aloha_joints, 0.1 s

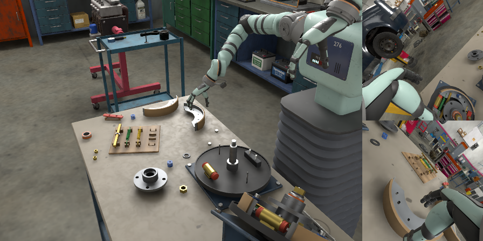R joints -3 83 -31 115 39 -47 81, 356 -434 69, 0 0 -100, 98 -19 0, 68, tips 13 -2 105, 20 80 106, 5 79 106. L joints 101 86 -60 108 126 -107 81, 444 279 528, 0 0 -100, -100 0 0, 81, tips 13 10 103, 18 -89 104, 3 -90 105. Torso joints 364. Base. Camera 983 794 814, -34 -79 -51, -91 41 -3
[1.762, 1.498, -1.039, 1.878, 2.203, -1.873, 1.416, 1.00, 0.013, 0.010, 0.103, 0.018, -0.089, 0.104, 0.003, -0.090, 0.105, -0.046, 1.441, -0.543, 2.010, 0.687, -0.827, 1.409, 0.85, 0.013, -0.002, 0.105, 0.020, 0.080, 0.106, 0.005, 0.079, 0.106, 0.364, 0.000, 0.000, 0.000]

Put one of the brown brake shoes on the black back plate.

[1.762, 1.497, -1.039, 1.877, 2.203, -1.873, 1.415, 1.00, 0.013, 0.010, 0.103, 0.018, -0.089, 0.104, 0.003, -0.090, 0.105, -0.045, 1.428, -0.548, 1.999, 0.679, -0.824, 1.403, 0.84, 0.013, -0.001, 0.105, 0.020, 0.080, 0.106, 0.005, 0.080, 0.106, 0.364, 0.000, 0.000, 0.000]
